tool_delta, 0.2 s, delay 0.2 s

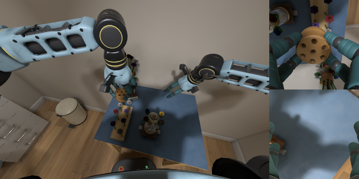R 238 428 341, -10 95 29, 94 0 33, 112, tips 18 -65 131, 19 65 131, -19 64 131, -19 -65 131. L -52 307 235, -1 100 0, -95 -1 32, 29, tips 19 21 130, 19 -24 131, -19 -25 131, -19 24 130. Base. Camera 649, 0 78 63, 100 0 0

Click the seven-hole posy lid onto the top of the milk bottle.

R500500500t500500500i500501500m500501500r500500500 L493410550500500524485t499479491i500534484m500534483r500466484 B500500500
